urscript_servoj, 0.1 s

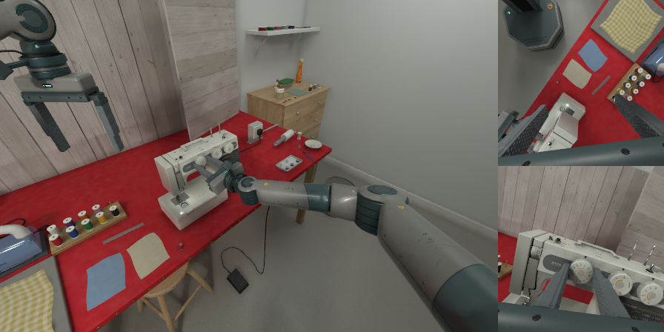R joints 70 12 -93 82 -26 -26 -89, 784 191 254, 69 72 -10, 72 -67 17, 45. L joints -36 132 40 94 123 -85 29, 580 404 452, 0 0 -100, 0 100 0, 128. Torso joints 741. Camera 144 3 721, 80 1 -60, 2 -100 0
servoj([1.2268, 0.2153, -1.6314, 1.4356, -0.4585, -0.4589, -1.5461]) # right
rq_move(165) # right
servoj([-0.6237, 2.3035, 0.7062, 1.6444, 2.1398, -1.4754, 0.5130]) # left
rq_move(0) # left
set_torso([0.741])

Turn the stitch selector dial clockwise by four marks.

servoj([1.1262, 0.2118, -1.4738, 1.4352, -0.3305, -0.4121, -1.3488]) # right
rq_move(191) # right
servoj([-0.6242, 2.3028, 0.7060, 1.6434, 2.1396, -1.4755, 0.5117]) # left
